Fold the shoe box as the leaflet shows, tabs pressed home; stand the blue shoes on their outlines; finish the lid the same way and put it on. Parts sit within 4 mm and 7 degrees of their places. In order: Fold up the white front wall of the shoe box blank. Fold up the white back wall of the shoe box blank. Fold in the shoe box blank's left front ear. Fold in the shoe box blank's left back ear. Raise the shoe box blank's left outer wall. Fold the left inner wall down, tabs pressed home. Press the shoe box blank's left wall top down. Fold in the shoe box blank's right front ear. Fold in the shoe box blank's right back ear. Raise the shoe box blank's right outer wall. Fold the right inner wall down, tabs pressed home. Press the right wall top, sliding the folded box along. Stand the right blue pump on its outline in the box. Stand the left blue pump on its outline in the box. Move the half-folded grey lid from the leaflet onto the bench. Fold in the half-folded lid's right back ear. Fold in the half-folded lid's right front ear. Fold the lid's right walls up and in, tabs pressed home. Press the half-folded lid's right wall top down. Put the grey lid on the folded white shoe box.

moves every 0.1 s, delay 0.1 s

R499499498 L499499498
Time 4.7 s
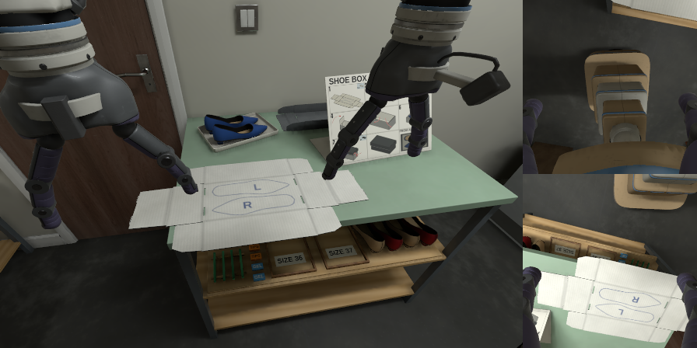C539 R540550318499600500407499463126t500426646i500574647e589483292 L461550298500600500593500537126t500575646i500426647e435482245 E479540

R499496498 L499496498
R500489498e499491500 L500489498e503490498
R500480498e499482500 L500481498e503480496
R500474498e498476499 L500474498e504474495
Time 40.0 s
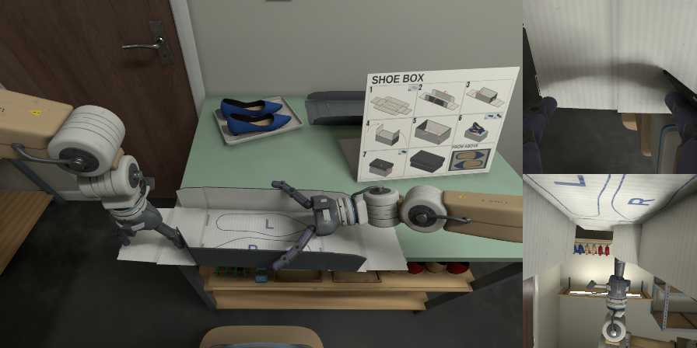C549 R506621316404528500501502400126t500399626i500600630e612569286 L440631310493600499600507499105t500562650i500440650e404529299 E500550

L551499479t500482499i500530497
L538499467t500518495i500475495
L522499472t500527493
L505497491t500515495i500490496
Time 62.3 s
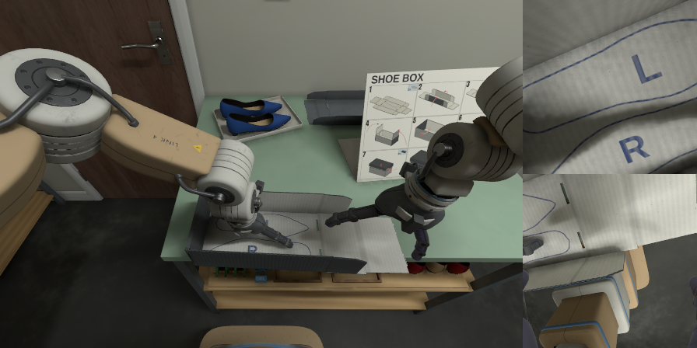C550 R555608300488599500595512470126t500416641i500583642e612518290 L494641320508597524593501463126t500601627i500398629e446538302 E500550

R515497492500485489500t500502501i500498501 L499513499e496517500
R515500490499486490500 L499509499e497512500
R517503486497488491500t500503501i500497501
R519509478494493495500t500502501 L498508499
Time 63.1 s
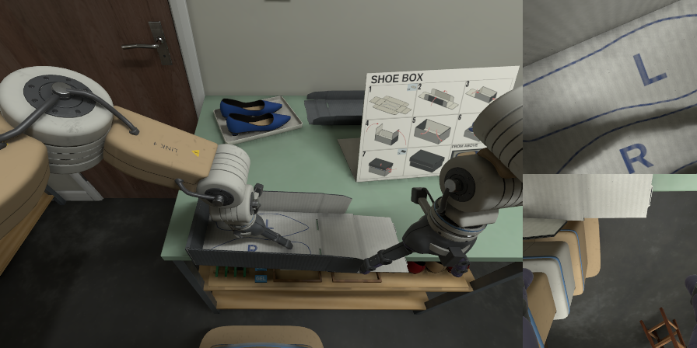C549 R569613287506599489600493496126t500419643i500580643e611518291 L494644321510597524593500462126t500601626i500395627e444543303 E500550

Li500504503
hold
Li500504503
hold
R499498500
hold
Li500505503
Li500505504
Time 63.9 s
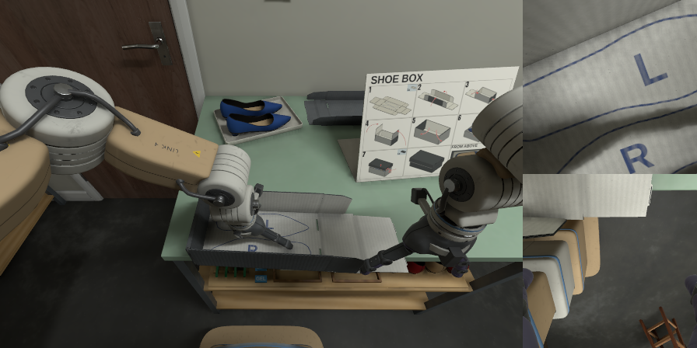C549 R569613287506599489600493496126t500419643i500580643e611518291 L494644321509596525593500463126t500602626i500397628e445543303 E500550

hold
R499507499502500500500t500501500i500499500
R498527498506500499500t500505502i500494503 Lt500500501i500505504
R498541502509499499500i500497502
R499541513507499500500t500504503i500498502 Lt500499501i500506504
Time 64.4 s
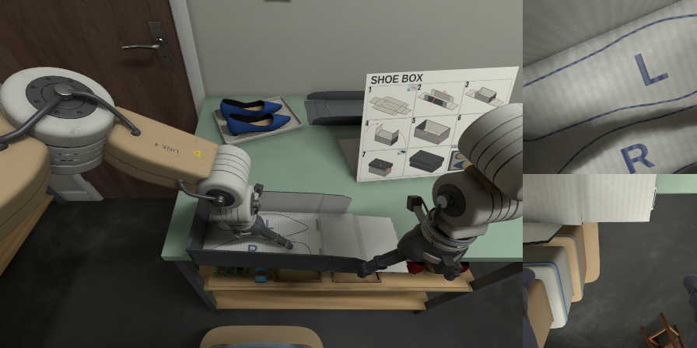C549 R569620287507600494600493496126t500422644i500577644e610522293 L494644321509596525593501463126t500603626i500397628e445543303 E500550

R498530526i500497502
R495515540502500500500t500503501i500496501
R485504545t500504500i500495501 Lt500498501
R470499540t500504500i500495500e467496516
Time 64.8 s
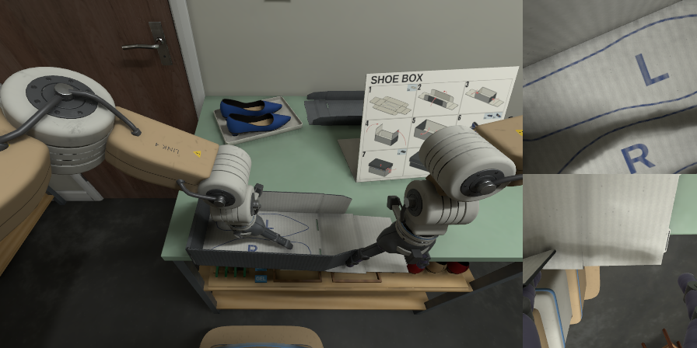C549 R568631300507600499600493496126t500426646i500573646e607532296 L494644321509596525593501463126t500603626i500398628e445542303 E500550

R458498526t500503501i500494502e458497518
R449498512t500505502i500490503 Lt500498502
R449499494t500504501
R456499476i500493501 Lt500497502
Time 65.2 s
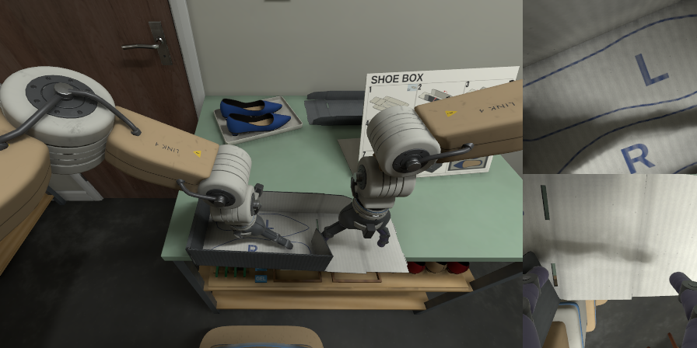C549 R550631309507600499600493496115t500433648i500565649e591532303 L494644321509596525593501463126t500603626i500398628e445542303 E500550

R466499470t500501500
R482499480t500501500i500497500
R499496498i500498500
R516488518t500502499i500497499
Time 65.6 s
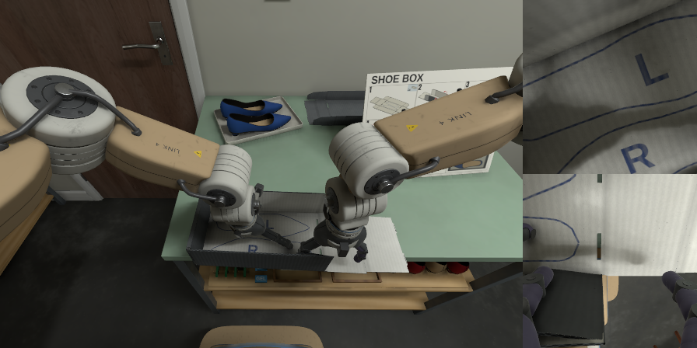C549 R539631300507600500600493496106t500437648i500559649e578534306 L494644321509596525593501463126t500602626i500398628e446542303 E500550

R530480528t500502499 Lt500496502
R540476521t500504499i500496499
R541475515t500504500i500496500
R535473520t500505500i500495500
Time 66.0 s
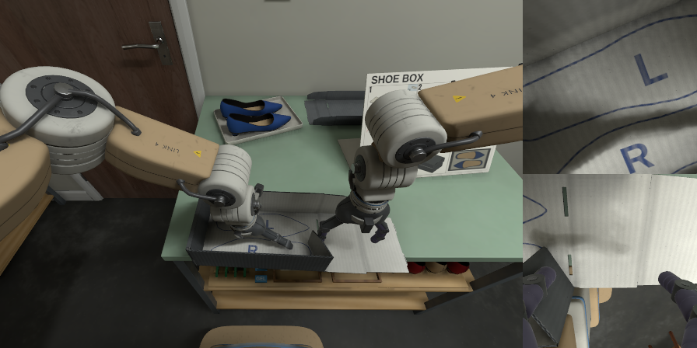C549 R552623309507600499600493496098t500440647i500555648e589528303 L494644321509596525593501463126t500602626i500397628e445542303 E500550

R526473530t500503499i500501499
R520474540t500501499i500501499
R516480546i500503499 Li500506504
R511489550t500501500i500498500
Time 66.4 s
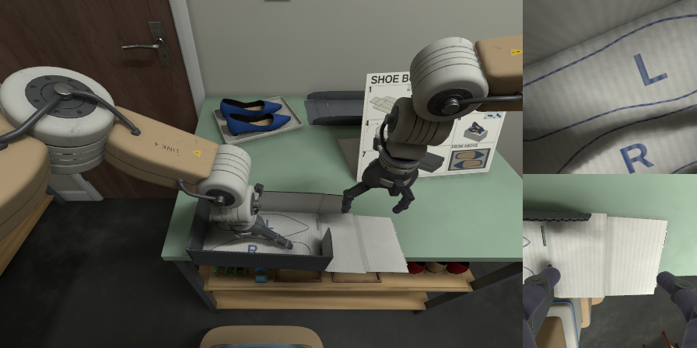C549 R562613324506600499600494496094t500444647i500554647e598521299 L494644321510596525593500463126t500601626i500397628e445542303 E500550

R508500549t500500499i500501499
R506517538 Lt500497502
R504532518
R502542498
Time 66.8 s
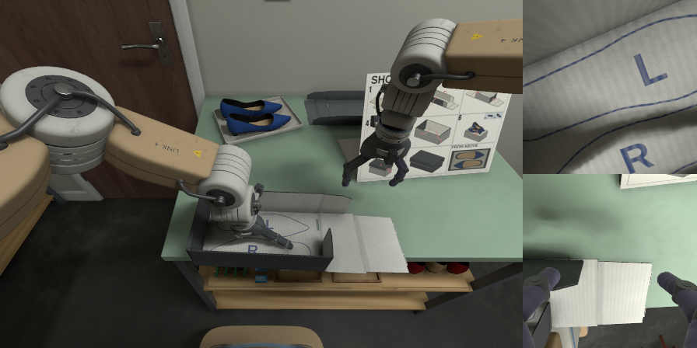C549 R566616341507600498600493496094t500444646i500555647e591523302 L494644321509596525593500463126t500602626i500397628e445542303 E500550

R499542479502500499500i500501500e510521501
R494529462504500500500e520511495 Li500506505
R486514454506500500500
R472505455508499500500 Li500507505
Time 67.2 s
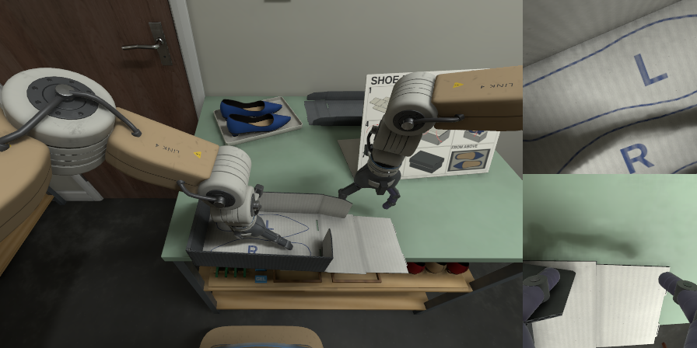C549 R565631331507600502600493495095t500444646i500555647e593531302 L494644321510596525593500463126t500602626i500397628e445542303 E500550

R459500468508499500500
R450499485507499499500t500500501
R448499504507499499500
R456499525508499500500
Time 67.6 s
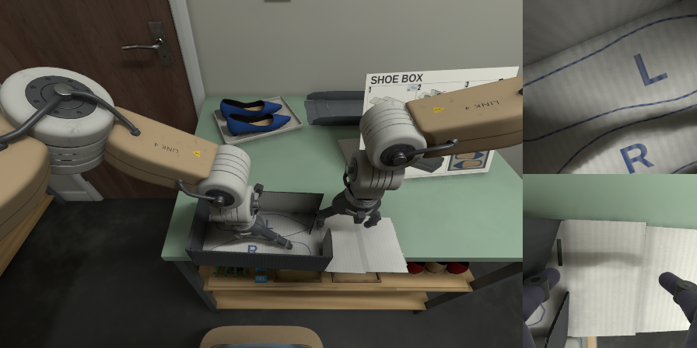C549 R548631321508599513600493496095t500444646i500556647e588533304 L494644321510596525593500463126t500601626i500397628e445543303 E500550

R468499531507499500500
R484499520 Li500508505
R498498500504501502500t500501499i500498500 Li500508506
R508495481507505507500t500504500i500492501
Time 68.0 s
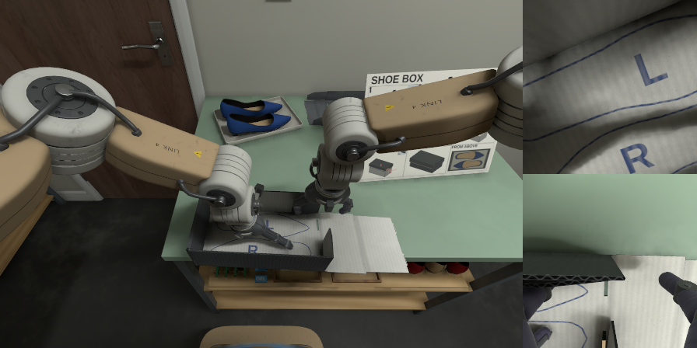C549 R538632330508598520600493496094t500445647i500556647e575534306 L494644321509596525593501463126t500602626i500397628e446543303 E500550

R516492469510509512500t500505500i500491501
R524490468510510514500t500505500i500491500
R527490475510510515500t500504500 Li500508506
R527490484509510515500t500505500i500494500
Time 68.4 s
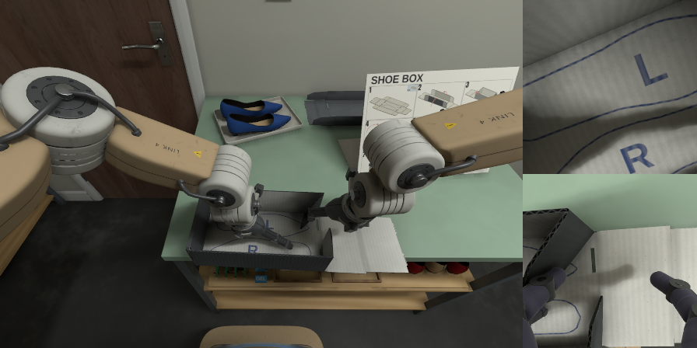C549 R545628320495594534598511485079t500450646i500546647e590534303 L494644321509596525593500463126t500602626i500397628e445543303 E500550

R528493488507510514500t500505500i500495500e559508470 Lt500497503
R532496486505509514500t500502500i500501500e567513455
R537500479505507514500t500501500i500500499 Li500509506
R540503473504506513500t500498500i500499500
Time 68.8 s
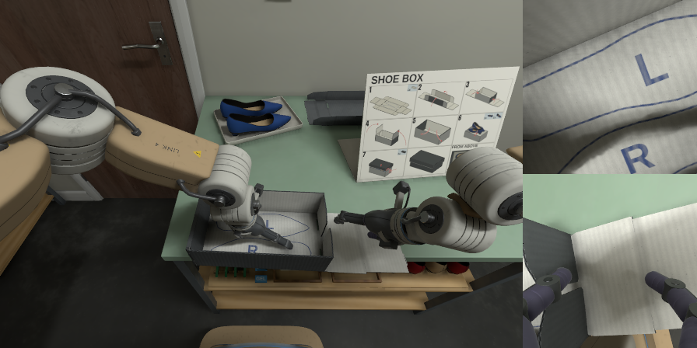C549 R557626314481588544590533473072t500455646i500543647e616537290 L494644321509596525593501463126t500602626i500397628e445542303 E500550

R539506467504506514500t500502499i500492499 Lt500496503
R527510461504507515500t500504500i500497500
R518514457505508515500t500505500i500497500
R510517455505509514500t500505500
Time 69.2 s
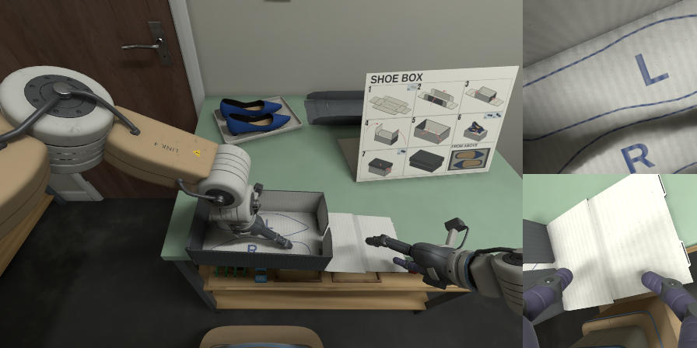C549 R570629300468580551578552467065t500457646i500538646e641546253 L494644321509596525593501463126t500602626i500398629e444542304 E500550

R506521457506510513500t500505500i500497500 Lt500495503
R499531467507511513500t500501500i500499500e492538500 Li500507505
R490539480509511512500t500503500i500494500e483560507
R480547491510511512500t500504500i500497500e472574507
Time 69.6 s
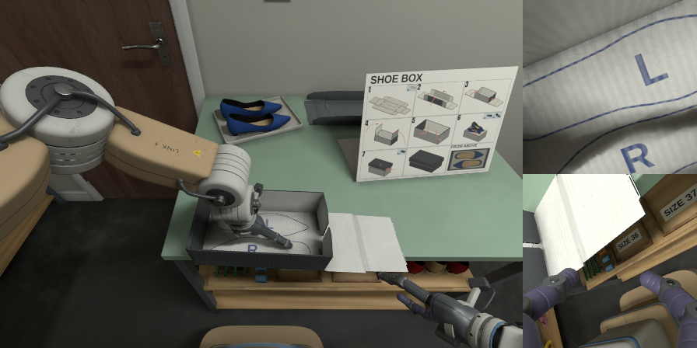C549 R572641285462569561562568461059t500461646i500537647e642554242 L494644322509596525593501463126t500602626i500398628e445543304 E500550

R477545498509510510500i500495499
R483527501506506506500t500501500i500499500 Lt500496503
Rt500503499i500494499 Li500508506
R497500500t500501500i500501501
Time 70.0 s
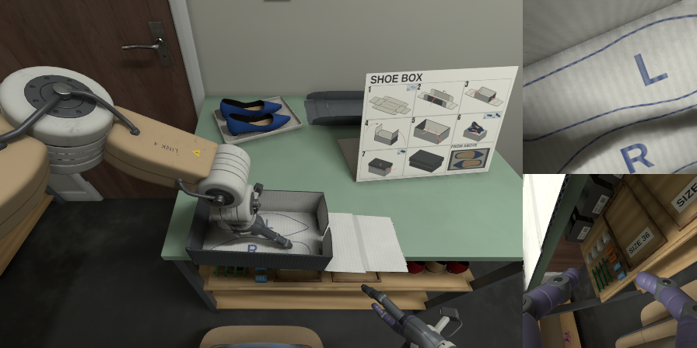C549 R565655284462558572549579463051t500465646i500533646e631579244 L494644322509596525593501463126t500602626i500397628e445542304 E500550

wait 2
Ri500501500
hold
R498499500
Li500509506
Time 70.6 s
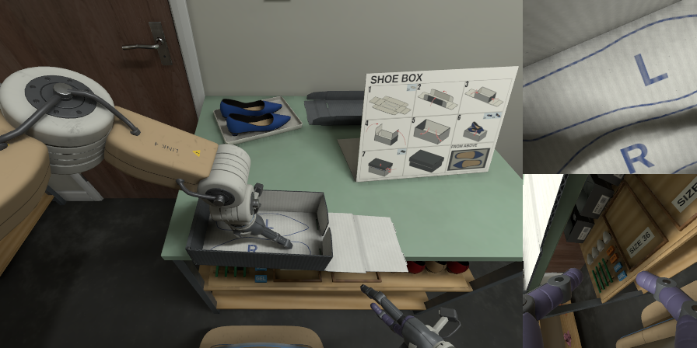C549 R565655284462558572549579463051t500466646i500533647e630579244 L494644322509596525593501463126t500602626i500397628e445542304 E500550

R499499500
hold
Rt500501500i500499500
R496499512500501500500t500503499i500495499 Lt500495504
R492498530t500508499i500489498
R491484532t500500501i500501500 Li500508506
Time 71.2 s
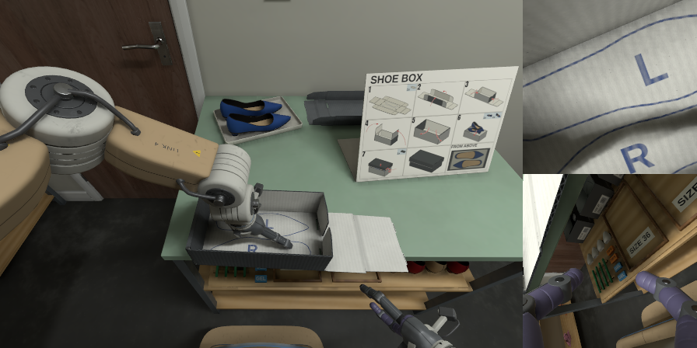C549 R564655286462558572549579463049t500467646i500532647e630580244 L494644322509596525593501463126t500602626i500398629e445542304 E500550

R495465518499499500500t500498501i500503501
R500454506498495501500t500493501i500507501
R502453504497491502500t500496500i500501500
R505454505496488503500t500489500i500507500
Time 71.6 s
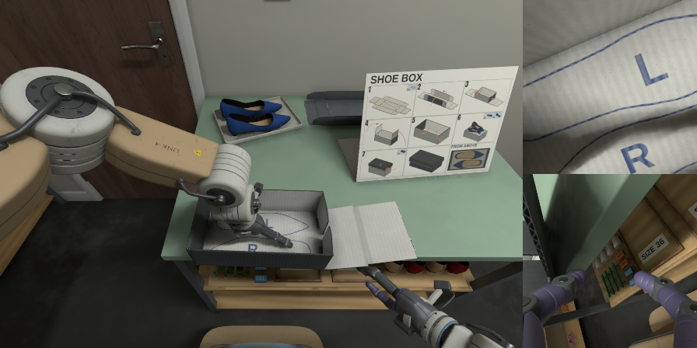C549 R562644294460559570550578463045t500470646i500531647e634572247 L494644322509596525593501464126t500602626i500397628e445543304 E500550

R507455506495486503500t500493500i500501500
R505455507495483502500t500487499i500507500
R500455508495481500500t500493500i500502500
R493460511495480499500t500490499i500507500
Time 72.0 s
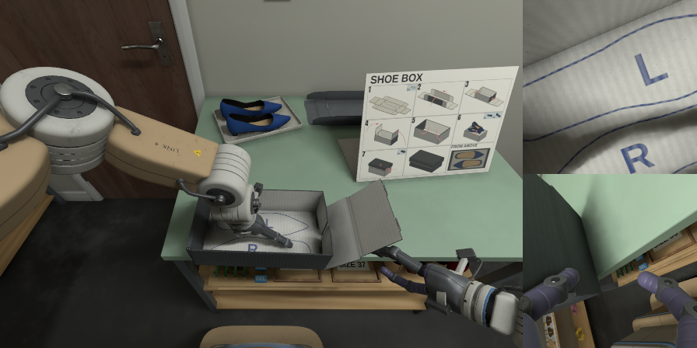C549 R564626297446561558554578469058t500461646i500535647e643548240 L494644322509596525593501464126t500602626i500397628e445543303 E500550

R487466515495480497500t500494500i500503500 Lt500494504
R481471521496480496500t500489499i500509500
R476474526498480495500t500494500i500504500
R471482529499481496500t500491500i500507500e488505554 Li500509507
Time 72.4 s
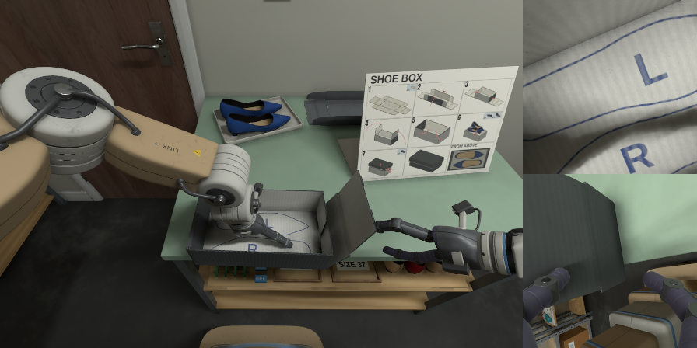C549 R559611303435566538564574481073t500452645i500541647e643543243 L494644322509596525593500464126t500602626i500397628e444543304 E500550

R468489532499483496500t500495500i500503500
R467497525499488493500t500494500i500505500
R465503512499495490500t500498500i500503500 Li500510507
R464510503499499487500i500504500 Lt500495504
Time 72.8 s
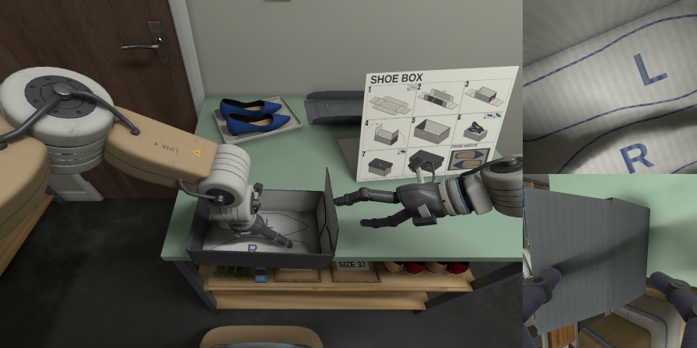C549 R547607315433571521572569496087t500444645i500547647e636545266 L494644321509596525593500464126t500601626i500397628e444542303 E500550

R464516500499500483500t500502500i500501500
R468522500499500480500t500507501i500495500 Li500510507
R476526500500500480500t500512501i500488500
R486526500500501481500t500518500i500478498
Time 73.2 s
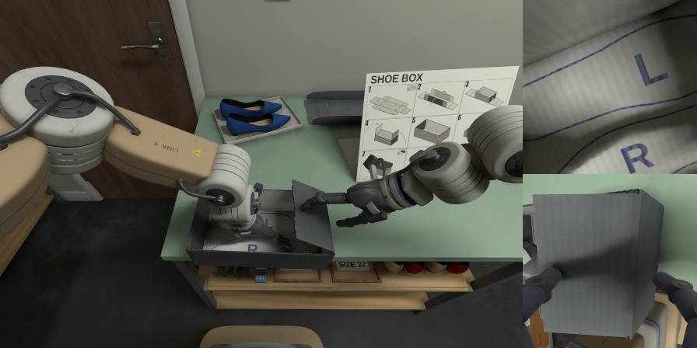C549 R533614315450585519586551496086t500446646i500549647e619545287 L494644321509596525593501464126t500602626i500397628e445542303 E500550

R494524500500501482500t500527497i500466493 Li500510507
R497521499500500485500t500517498i500476496
R496517499499500488500t500510498i500479497
R495514498499500491500t500498500i500494500e474499511
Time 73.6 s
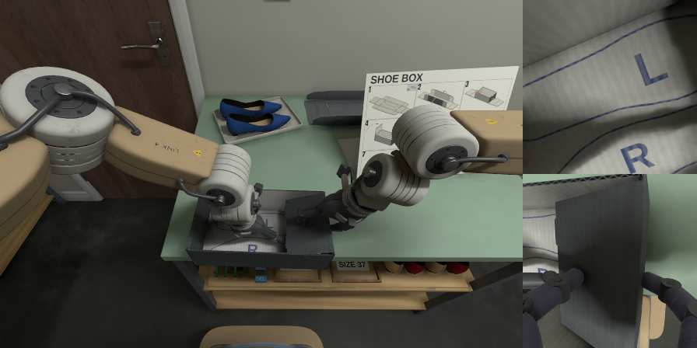C549 R532624316474595519596528496049t500469645i500534645e601545299 L494644321509596525593501464126t500602626i500398628e445542303 E500550

R496512498500500493500t500496501i500500501
R497511498500500494500t500494502i500502501
R499509499499500494500t500497501i500501501e485498505
R501508498499500494500t500505500i500492500e485497504
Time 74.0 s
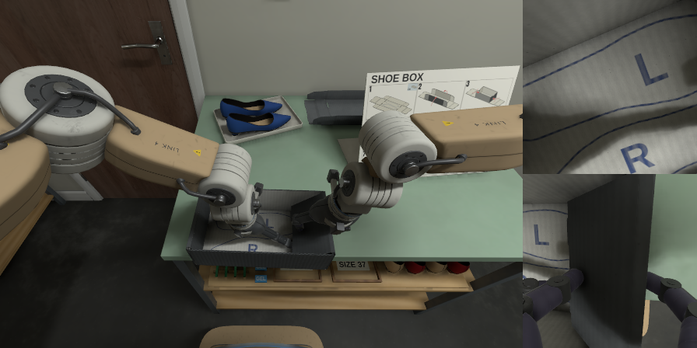C549 R532629316485597519599516496055t500466645i500537646e591544303 L494643321509596525593501464126t500602626i500398628e445542303 E500550

R502506499499500494500t500511499i500485499e486494504
R502505498500500494500t500506499i500491499e487494504 Lt500494505
R502505498500500494500t500506499i500491499e485493504
R501503499500500495500t500507499i500490499
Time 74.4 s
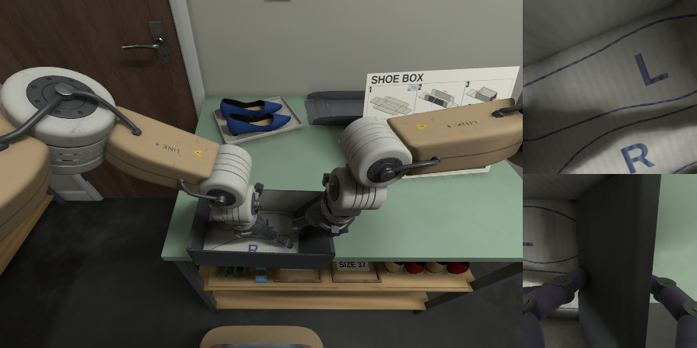C549 R533632316494598518600507496045t500470645i500531646e585542304 L494644321509596525593501464126t500602626i500398628e445542303 E500550

R501502499499500496500t500507499i500489498 Lt500493505
R501501499t500508499i500488498
R502501499500500498500t500508498i500487497e495498500
R502501499500500498500t500509498i500486497e495494501 Li500509507
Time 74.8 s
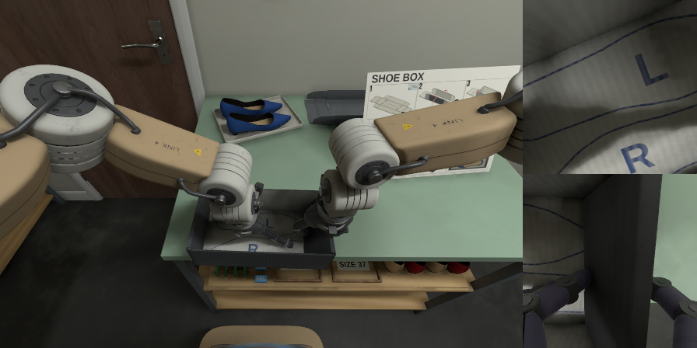C549 R534633315499598517600501496035t500475645i500527645e581540305 L494643321509596525593501464126t500602626i500398629e445542303 E500550

R501501499500500498500t500509498i500486497e495496501
R501500499t500508498i500485496e499501500
R501499499500500502500t500509498i500484496
R503500499500500505500t500510497i500483495
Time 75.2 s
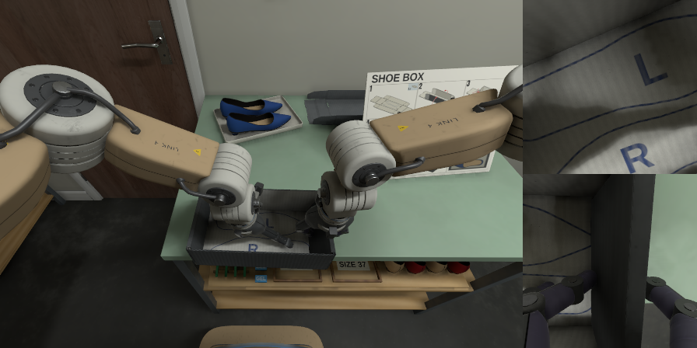C549 R535634315502598517600499496025t500480644i500522645e579539305 L494644321509596525593500463126t500602626i500397628e445542303 E500550

R504500499500500506500t500512496i500482494
R505500499501500509500t500514496i500481494 Li500510508
R505499498501500513500t500515495i500481493
R507499498501500516500t500517494i500481493 Li500511508
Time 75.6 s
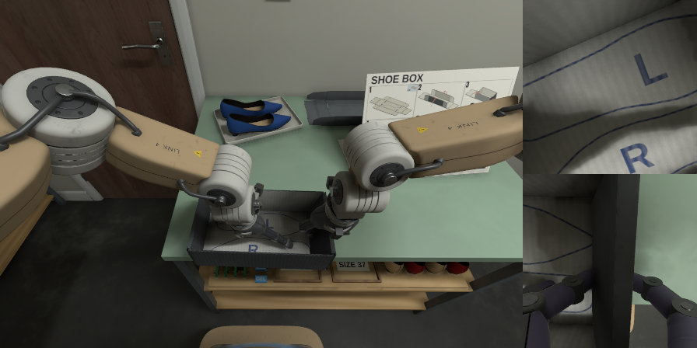C549 R536634315493598518600508496022t500480645i500518644e588541304 L495644321509596525593500463126t500602626i500397628e446543303 E500550

R507499498501500518500t500519492
R506498499501500514500t500521491
R504497499500500507500t500523490i500482493
Rt500522490i500482493 Li500511508
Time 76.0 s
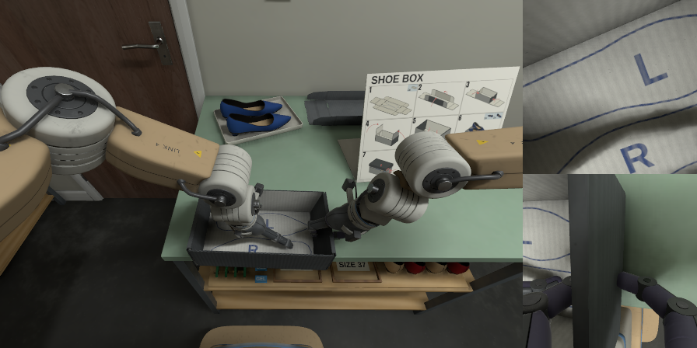C549 R538634315472594519595529496014t500482645i500512643e606545296 L494644321509596525593501463126t500602626i500397628e445542303 E500550

Rt500520491i500481492
Rt500517492i500479490
Rt500518492i500477489
Rt500519491i500476488
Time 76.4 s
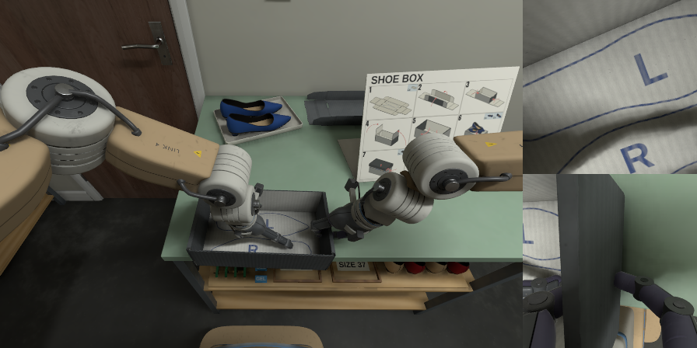C549 R538634315470594518595531496005t500489644i500510643e608545296 L494644321509596525593500463126t500602626i500397628e445542303 E500550

Rt500521489i500474486
Rt500522488i500472485
Rt500523487i500471484
hold
R499498498504501497500t500518491i500478489 Li500512508
R498499497509501492500t500514494i500484493
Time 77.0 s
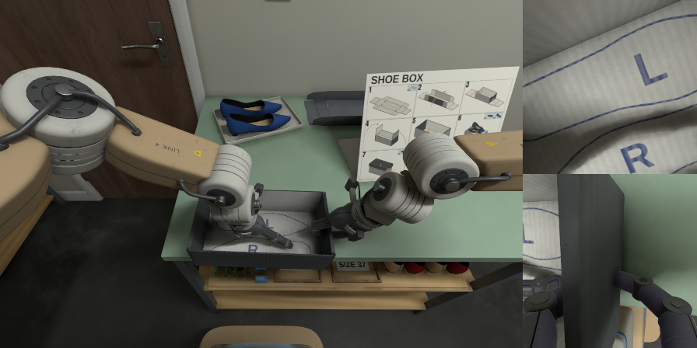C549 R538634315471594519595531496004t500489644i500510644e608545296 L494644321509596525593500463126t500602626i500397628e445543303 E500550

R498499497512501488500t500511495i500488495
R497499496514502486500t500509496i500491497
R497500496514502485500t500507497i500493498 Li500511508
R497501496514502486500t500506497i500495498e430492517
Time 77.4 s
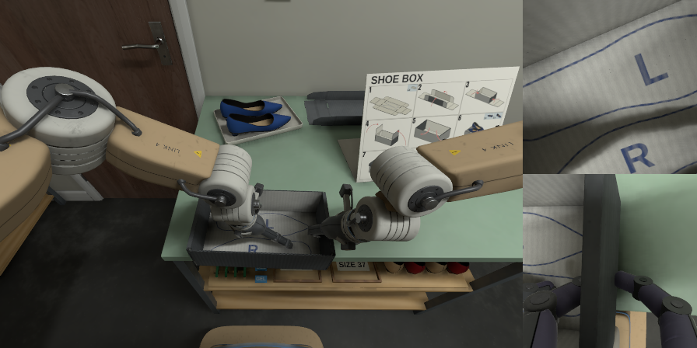C549 R538634315487592536599515498005t500489645i500511645e595544301 L494644321509596525593501463126t500602626i500398629e445542303 E500550

R497501496514501486500t500505498i500495498e418487511
R498501496514501485500t500504498i500496498e410489502
R498502498511502489500t500504499i500496499e429497494
R499506499e463500493
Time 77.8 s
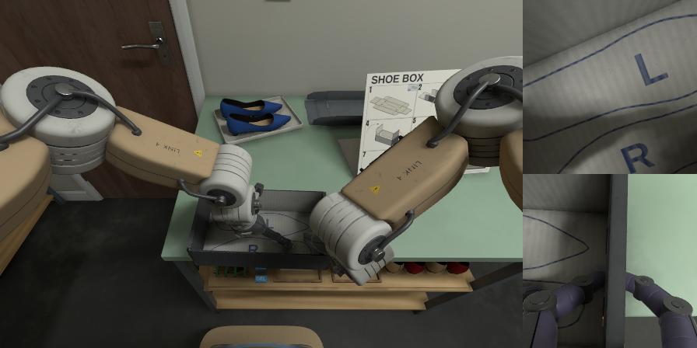C549 R538634314505584554600496497006t500490644i500512645e564540305 L495644321509596525593501463126t500602626i500398628e446542303 E500550

R500509499502501498500
R501510500500500499500t500502500i500496499
R500509499i500497499
Ri500496498 Li500511508
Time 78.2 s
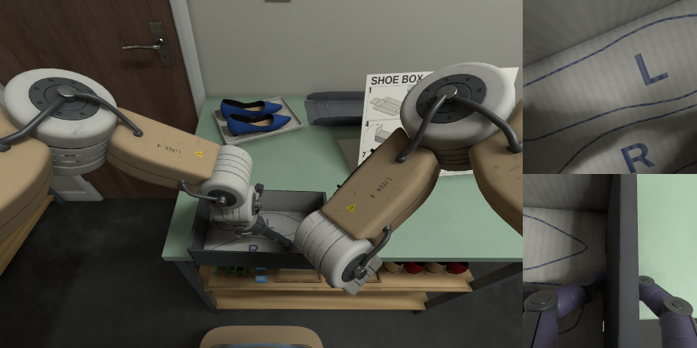C549 R538637315508583555600493496006t500490645i500512646e554541304 L495644322509596525593501464126t500602626i500398628e446543303 E500550

Rt500503499i500493498
hold
hold
hold
R500502500502500500500t500505498i500490496 L499487493t500489509i500514509
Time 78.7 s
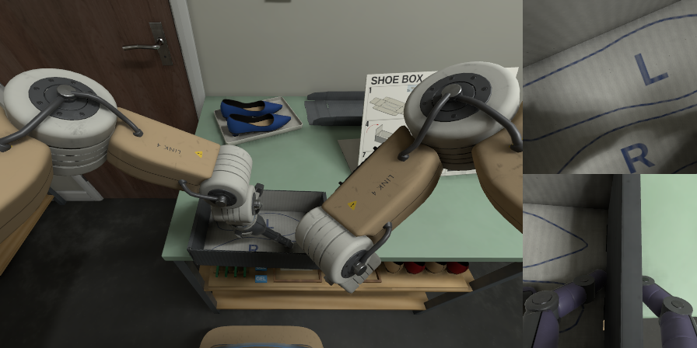C549 R538638315508584554600493496006t500490645i500513646e555541304 L495644322509596525593501463126t500602626i500398628e446543303 E500550

R499498499501500500500t500513494i500478490e494496500 L499464490t500487511i500515510
Rt500521488i500467481e495495499 L500447492t500488509i500512507
Rt500523487i500466479 L499441494t500489508i500511507
Rt500518490i500473485 L496443497t500489507i500513508
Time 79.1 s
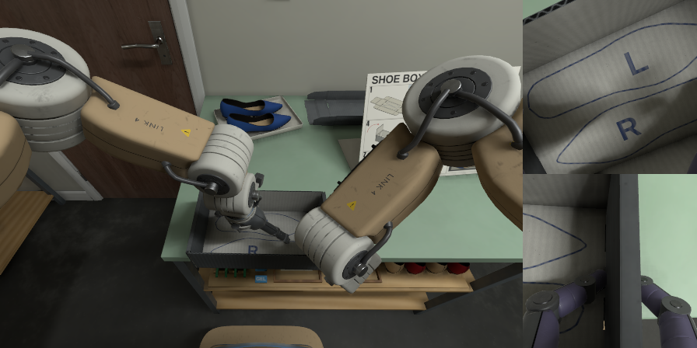C550 R537637314508584554600493496003t500491645i500511645e554539303 L494629318509596525593501463126t500588637i500413638e444534303 E500550

Rt500512494i500481491 L490446499t500491506i500511507
Rt500509496i500484493 L477459502498495499500t500491505i500511505
L464473504497489498500t500492503i500512502
R500499499t500510496 L459486505497484497500t500493502i500511501
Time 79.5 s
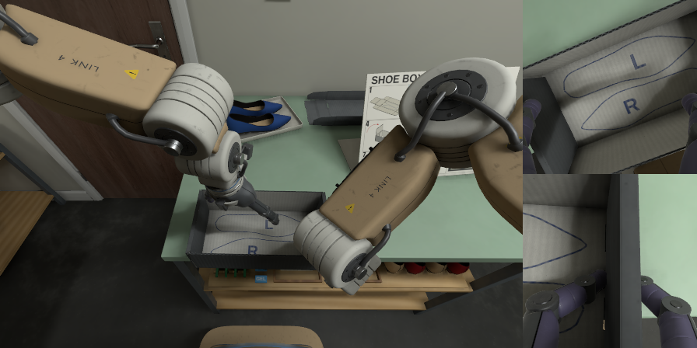C550 R537637314508584554600493496004t500491645i500511646e553540303 L487610319509597524594499467126t500575645i500427646e436519301 E500550

R503499499t500513494i500480491 L462495504497482497500t500494500i500512500
R519499502500499501500t500512495i500482492 L463498504496481496500t500494500i500511500
R536499505t500510495i500484493 L463499504496481496500t500490500i500511500
R546499506t500512495i500482492 L464498504496481497500t500490500i500511500
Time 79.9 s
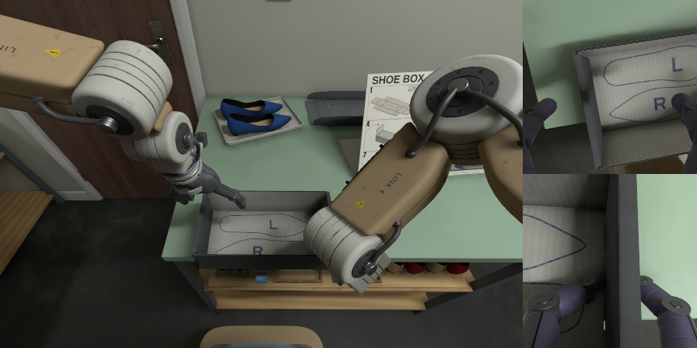C550 R543637315507584554600494497004t500491645i500511646e557539304 L471608321509597521599492493108t500566646i500442647e420518300 E500550

R546499506t500510495i500484492e565501501 L464498504496481497500t500491500i500511500
R545499506500499500500e583509491 L464499504496481497500t500493500i500511500
R546500506e596514479 L463499504497481497500t500493500i500512500
R547500506t500512495i500482492e599517463 L464500503497481498500t500492500i500512500
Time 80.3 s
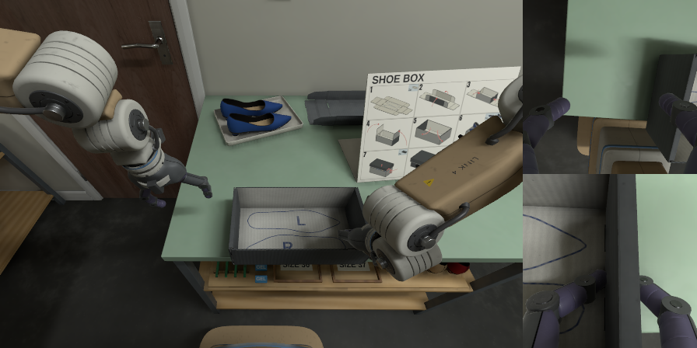C550 R561637318507584554600494498004t500491645i500511646e583539304 L456608322509598518597488521083t500555646i500455647e405519296 E500550

R546499505501499500500t500514493i500479489e592517448 L464501502496481498500t500491500i500512500
R547499506t500517492i500475487e582513439 L463502502496481498500t500491500i500512500
R546499507t500519490i500472484e563510437 L464503501497482498500t500491500i500512500
R545498508501498500500t500521488i500469481 L464505500497481498500t500492500i500512500
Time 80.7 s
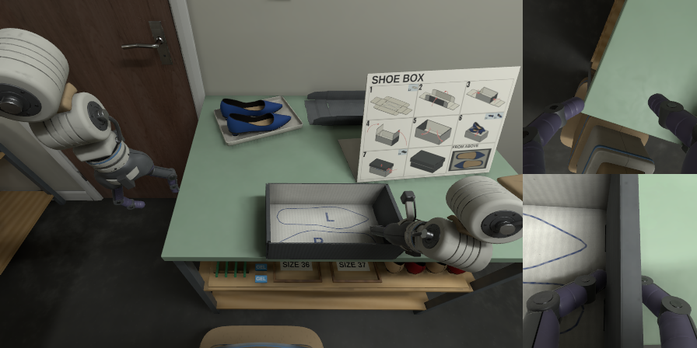C550 R581637321507584554600493498003t500491645i500511646e620545286 L440609324507599516587486547058t500544646i500469647e392521290 E500550

R545498507t500523486i500465478 L464506499497481498500t500489500i500512500
R545498508 L463505500497481498500t500488500i500506500
R545498507 L462505499497481498500t500488500i500505500
R544498507501499501500t500520489i500468481 L463505499497481498500t500487500e484503485
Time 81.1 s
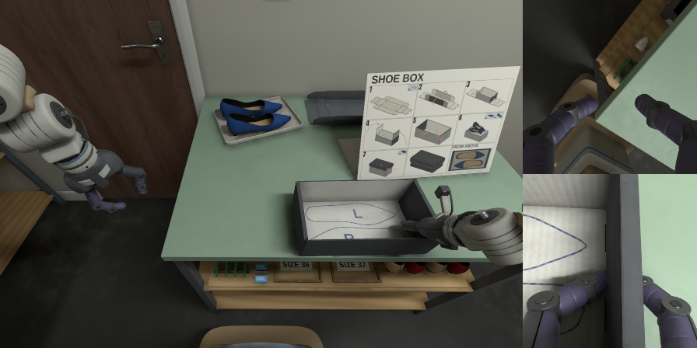C550 R599637325506584554600493499003t500492645i500511646e636545265 L425611324507599513570486569033t500530646i500481647e382524283 E500550

R545499507501498500500t500514493i500476488 L463506499497481498500t500495499i500508498
R544499506t500510495i500482491 L464505500497481499500t500486495i500522491
R541499506t500507497i500488495 L464505500497481499500t500496499i500504499
R526498504t500503499i500496499 L464505498497481499500t500490497i500509496
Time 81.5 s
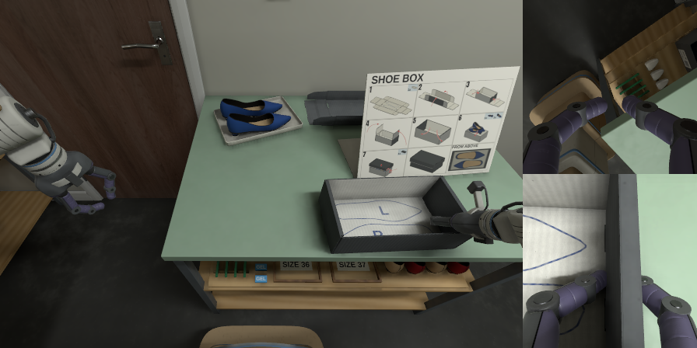C549 R618637328505584554600493501004t500491645i500511646e641544254 L409614324507599510548488587006t500517644i500494643e375526277 E500550

R510495501500500501500t500499500i500501500 L463506496497481499500t500502502i500487504
R501479501495500502500t500498500i500502500 L464506492497481499500
R500461502490501503500t500496499i500504499 L465506488497481499500
R500456502486501503500t500491500i500507500 L467505485498481500500t500502501
